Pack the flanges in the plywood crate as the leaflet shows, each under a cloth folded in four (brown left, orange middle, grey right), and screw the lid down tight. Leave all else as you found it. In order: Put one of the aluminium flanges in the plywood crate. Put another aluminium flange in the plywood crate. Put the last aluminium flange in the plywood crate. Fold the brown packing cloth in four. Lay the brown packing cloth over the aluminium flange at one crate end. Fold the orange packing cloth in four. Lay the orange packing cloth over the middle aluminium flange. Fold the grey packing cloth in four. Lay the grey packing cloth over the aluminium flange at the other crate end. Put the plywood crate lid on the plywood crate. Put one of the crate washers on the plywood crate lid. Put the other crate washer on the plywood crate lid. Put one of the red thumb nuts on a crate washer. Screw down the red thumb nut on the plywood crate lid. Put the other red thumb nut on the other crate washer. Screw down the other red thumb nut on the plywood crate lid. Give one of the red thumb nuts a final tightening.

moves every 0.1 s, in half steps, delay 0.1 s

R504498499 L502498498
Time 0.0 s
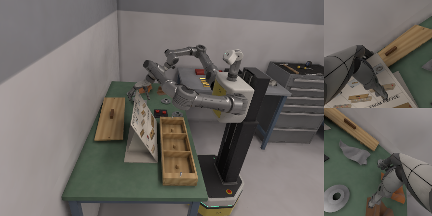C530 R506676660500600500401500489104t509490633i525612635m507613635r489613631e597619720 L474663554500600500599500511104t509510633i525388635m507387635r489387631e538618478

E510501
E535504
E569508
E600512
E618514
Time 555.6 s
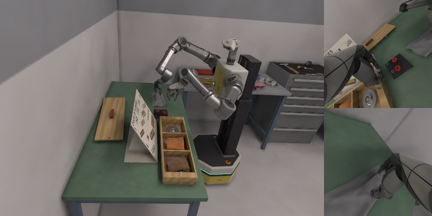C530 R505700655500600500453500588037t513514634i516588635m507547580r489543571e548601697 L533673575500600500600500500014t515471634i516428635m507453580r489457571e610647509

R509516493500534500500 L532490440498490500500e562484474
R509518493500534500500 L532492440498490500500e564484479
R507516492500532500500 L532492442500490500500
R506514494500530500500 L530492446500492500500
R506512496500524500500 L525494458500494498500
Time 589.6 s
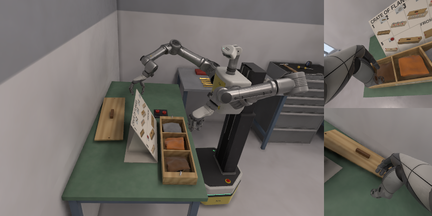C530 R459679604502599486401500486054t513516634i525586636m506586635r489587631e528605686 L551661472500600500593500536014t515471634i516428635m507453580r489457571e659586471

B547495500
B540496500
B531497500
B521498500
hold
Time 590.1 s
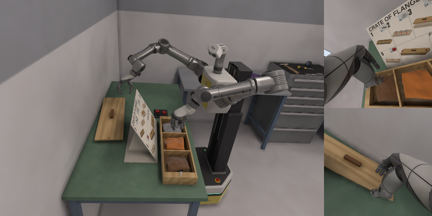C530 R440679604502599486401500486054t513516634i525586636m506586635r489587631e509605686 L532661473500600500593500536014t515471634i516428635m507453580r489457571e640586471

hold
hold
hold
L496500502
hold
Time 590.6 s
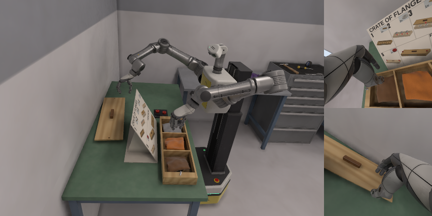C530 R440678604502599486401500486054t513516634i525586636m506586635r489587631e509605686 L532661472500600500593500536014t515471634i516428635m507453580r489457571e639586471

hold
hold
R498500496
R489506489
R481510481
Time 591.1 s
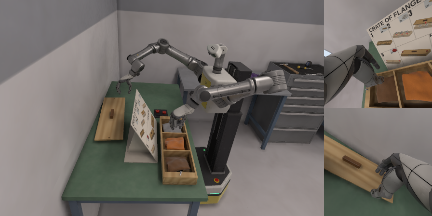C530 R439679602502599486401500486054t513516634i525586636m506586635r489587631e508606685 L532661473500600500593500536014t515471634i516428635m507453580r489457571e639586471

R474512474
R472514470
R472514468
R470514468
R468514468
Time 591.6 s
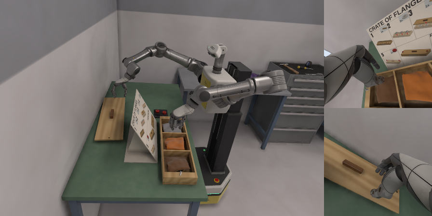C530 R430683594502599486401501486054t513516634i525586636m506586635r489587631e503612675 L532661473500600500593500536014t515471634i516428635m507453580r489457571e639586471

R470516468
R472516468
R480514465
R486516461
R493518457
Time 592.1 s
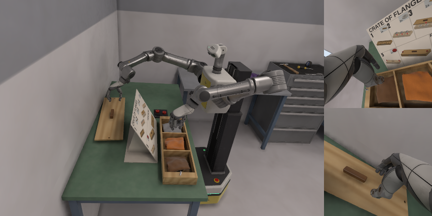C530 R423688584503599486401501486054t513516634i525586636m506586635r489587631e499619663 L532661473500600500593500536014t515471634i516428635m507453580r489457571e639586471

R499518458
R501516456
R501518456
R501520458 L502498502
R500522462
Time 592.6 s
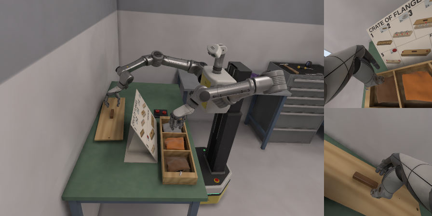C530 R423693572502599486401500486054t513516634i525586636m506586635r489587631e498624651 L532661473500600500593500536014t515471634i516428635m507453580r489457571e639586471

R502526468
R502530476
R503524486
R502518494
hold
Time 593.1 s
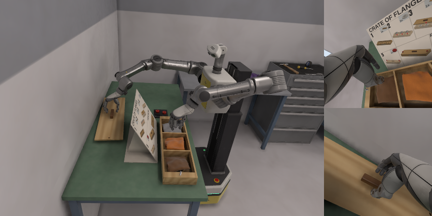C530 R422700566502599486401500486054t513516634i525586636m506586635r489587631e498629644 L532661473500600500593500536014t515471634i516428635m507453580r489457571e639586471

hold
hold
R502500502
hold
R502504502
R502506504
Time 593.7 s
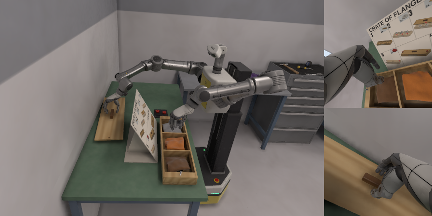C530 R422701565502599486401500486054t513516634i525586636m506586635r489587631e498630644 L532661473500600500593500536014t515471634i516428635m507453580r489457571e639586471

R502508504
R502508502
R502508502
R502506502
R502506502
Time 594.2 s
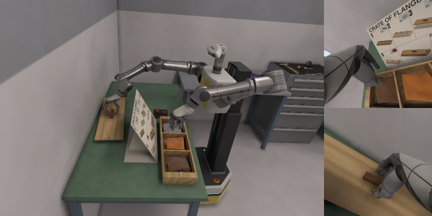C530 R422704566502599486401500486054t513516634i525586636m506586635r489587631e498631644 L532661473500600500593500536014t515471634i516428635m507453580r489457571e639586471

R502504502500498500500
hold
hold
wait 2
R502500502
hold
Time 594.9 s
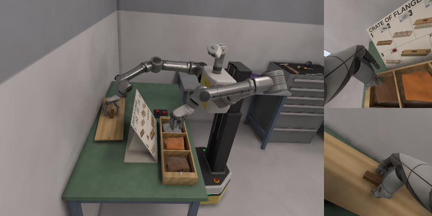C530 R422705566502599486401500485054t513516634i525586636m506586635r489587631e498632644 L532661473500600500593500536014t515471634i516428635m507453580r489457571e639586471

R504500502
hold
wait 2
Rt501504500i500496500m500497500r500496500
Rt501505500i500495500m500495500r500495500
Rt501505500i500495500r500495500
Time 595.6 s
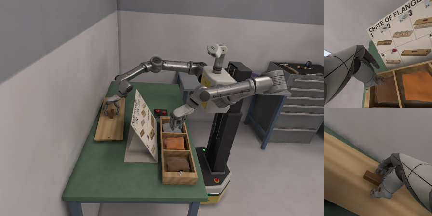C530 R422705566502599486401500485051t513517634i525584636m506585635r489585631e498632644 L532661473500600500593500536014t515471634i516428635m507453580r489457571e639586471

Rt501504500i500495500m500495500r500495500
Rt501504500i500495500m500495500r500495500
Ri500495500m500495500r500495500
Rt501503500i500494500m500495500r500495500
Rt501503500i500494500m500495500r500495500
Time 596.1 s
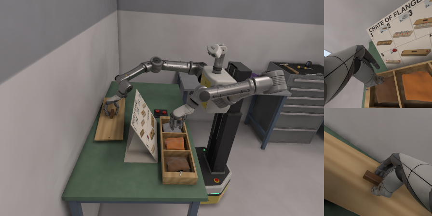C530 R422705566502599486401500485037t514524634i525576636m506578635r489577631e498632644 L532661473500600500593500536014t515471634i516428635m507453580r489457571e639586471

Rt501504500i500494500m500496500r500495500
Ri500494500m500496500r500495500
Rt501504500i500494500m500496500r500495500
Rt501504500i500494500m500496500r500495500
Rt501504500i500499499m500496500r500495500
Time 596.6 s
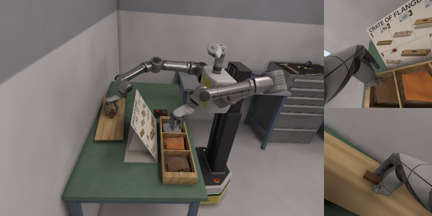C530 R422705566502599486401500485025t515529634i525568636m506571635r489569631e498632644 L532661473500600500593500536014t515471634i516428635m507453580r489457571e639586471

Rt501504500i500500499m500496500r500495500
Rt501504500m500496500r500499500
Rt500499500m500496500
Rt500506498i499496499m500499499r500497499
Rt502521493i498488496m500495497r500495498
Rt504535486i498481493m500491496r500494498
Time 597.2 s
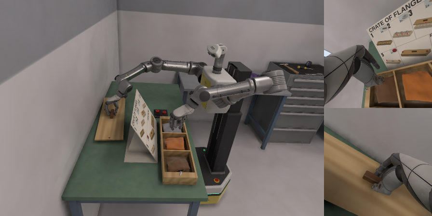C530 R422705566502599486401500485017t516533634i524566635m507567634r489566632e498632644 L532661473500600500593500536014t515471634i516428635m507453580r489457571e639586471

Rt504537484i498480492m500490496r500493498
Rt504536484m499490496
R502498502t504536484i497480492
Rt504536484m499489496r500492497
Rt504536484
Rt504536484
Rt504536484r500493497
Rt504536483
Rt504536483
Rt504536484r500494498
Rt504536484
Rt504536484
Rt503536484
Rt503536484
Rt503536484
Rt503536484
R502496502t503536484
R502494502t503536484
R502488502t503536484
R504482502t503536484
R504476502t503536484
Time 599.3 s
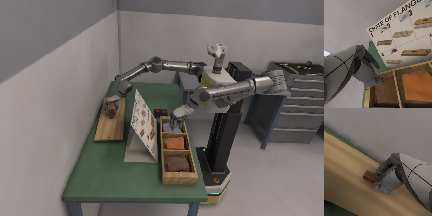C530 R422705566502599486401500485016t516534634i525566635m506566635r489566632e498632644 L532661473500600500593500536014t515471634i516428635m507453580r489457571e639586471

R504474504t503536484
R504472504t503536484
R504472502t503536484
R506476500t503536484
R506478502t503536484
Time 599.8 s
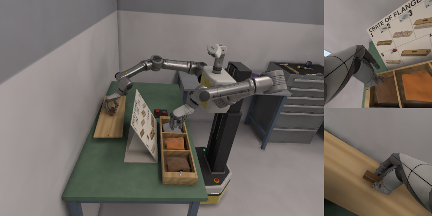C530 R422699566502599486401500485016t516534634i525566635m506566635r489566632e498628645 L532661473500600500593500536014t515471634i516428635m507453580r489457571e639586471

R504480502t503536484m500489495
R504482502t503536484
Rt503536484
R502492504t503536484
Rt502536484
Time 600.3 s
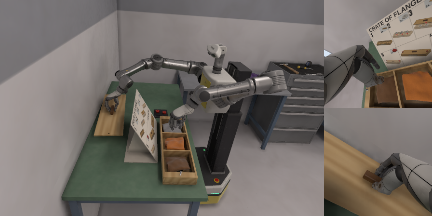C530 R423697566502599486401500485016t516534634i525566635m507566635r489566632e498627645 L532661473500600500593500536014t515471634i516428635m507453580r489457571e639586471

Rt502536484
Rt502536484
Rt502536484
Rt502536484
Rt502536484
Rt502535484
Rt502535484
Rt502535484
R504488502t502536484
R504480502t502536484
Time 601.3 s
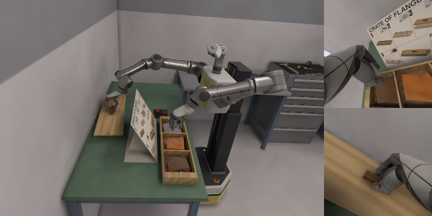C530 R423696566502599486401500485016t516534634i525566635m507566635r489566632e498627645 L532661473500600500593500536014t515471634i516428635m507453580r489457571e639586471

R504468502t502535484
R504456502t502535484
R506448502t502535484
R506442504t502535484
R504440502t502535484
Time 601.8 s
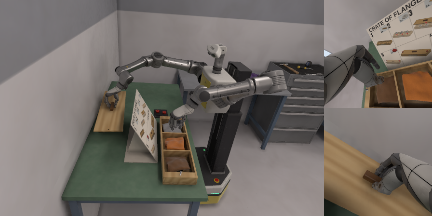C530 R423686566502599486401500485016t516534634i525566635m507566635r489566632e499621647 L532661473500600500593500536014t515471634i516428635m507453580r489457571e639586471

R504442502t502535484
R504442502t502535484
R506440504t502535484
R506440504t502535484
R506440502t502535484
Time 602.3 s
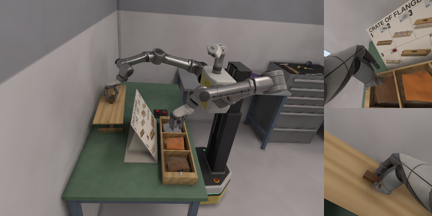C530 R424671566502599486401500485016t516534634i525566635m507566635r489566632e501614647 L532661473500600500593500536014t515471634i516428635m507453580r489457571e639586471

R504444502t502535484
R504442502t502535484
R506442502t502535484
R508440505t502535484e511474491
R508440505t501535484
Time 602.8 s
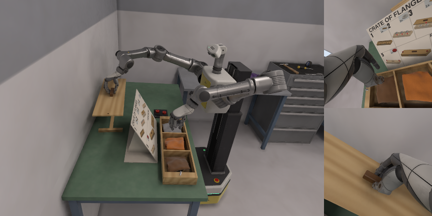C530 R424657566502599486401500485016t516534634i525566635m507566635r489566632e503608646 L532661473500600500593500536014t515471634i516428635m507453580r489457571e639586471

R508440505t501535484
R508442503t501535484
R508442505t501535484
R510444505t501535484
R512446505t501535484
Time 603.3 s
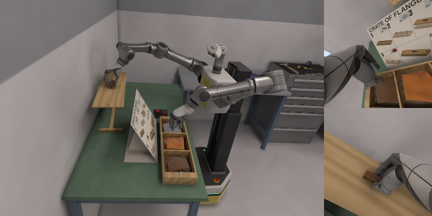C530 R426643566502599486401500485016t516534634i525566635m507566635r489566632e505602645 L532661473500600500593500536014t515471634i516428635m507453580r489457571e639586471

R522452503t501535484m499489494
R532460504t501535484
R542470507t501535484
R548476507t501535484m500489495
R552480507t501535484
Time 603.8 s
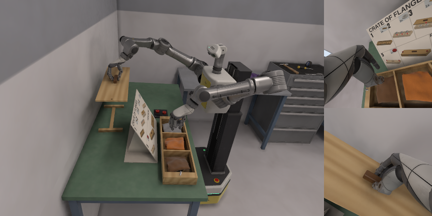C530 R434635567502599486401500485016t516534634i525566635m506566634r489566631e508595650 L532661473500600500593500536014t515471634i516428635m507453580r489457571e639586471

R554484505500502500500t501535484
R556488504t501535484
R556494506500502500500t501535484
R556496506500502498500t501535484
R554496505500504498500t501535484
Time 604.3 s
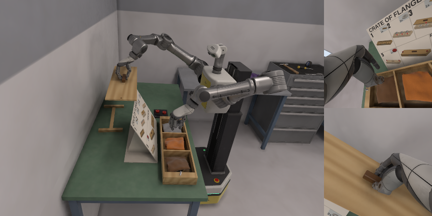C530 R448634567501599486401499487016t516534634i525566635m507566635r489566632e512588657 L532661473500600501593500536014t515471634i516428635m507453580r489457571e639586471

R556496504t501535484
R556496504502504500500t501535484e518476507
R556496504t501535484e518476505
R556494506500502498500t501535484e516478507
R556496506500502498500t501535484
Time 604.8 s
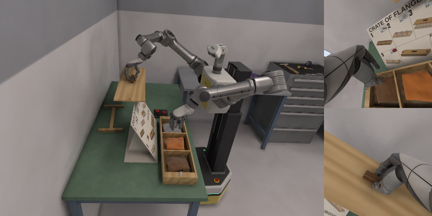C530 R463634567501599486400499491016t516534634i525566635m507566635r489566631e517581661 L532661472500600501593500536014t515471634i516428635m507453580r489457571e639586471

R556496506500504500500t501535484
R554496503t501535484
R554496503500504498500t501535484
R554496503t500535484
R552496503502502500500t500535484
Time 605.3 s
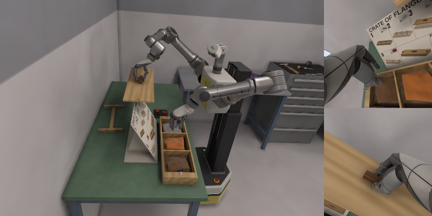C530 R477634568500599485400500494016t516534634i525566635m507566635r489566631e521576663 L532661472500600500593500536014t515471634i516428635m507453580r489457571e639586471

R544496505502502500500t500535484
R534496504t500535484
R522494503t500535484
Rt500535484
Rt500535484
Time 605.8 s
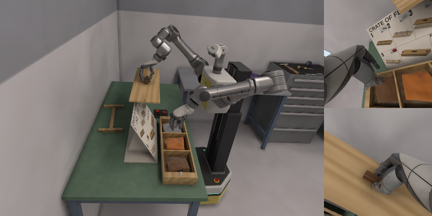C530 R484635568500599486400499495016t516534634i525566635m507566635r489566631e523574663 L532661473500600500593500536014t515471634i516428635m507453580r489457571e639586471

Rt500535484
Rt500535484
Rt500535484 B499502500
Rt500535484 B496508500
Rt500535484 B491517500
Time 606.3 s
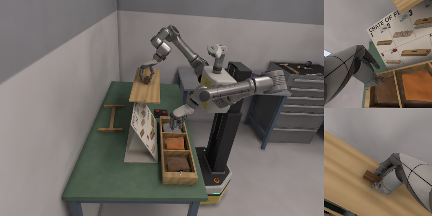C530 R484635567501599486400500495016t516534634i525566635m507566635r489566631e524574661 L532661472500600500593500536014t515471634i516428635m507453580r489457571e640586470

Rt500535484 B486527500
Rt500535484 B481535500
Rt500535484 B477542500
Rt500535484 B474548500
R502496502500502500500t500535484 B471553500
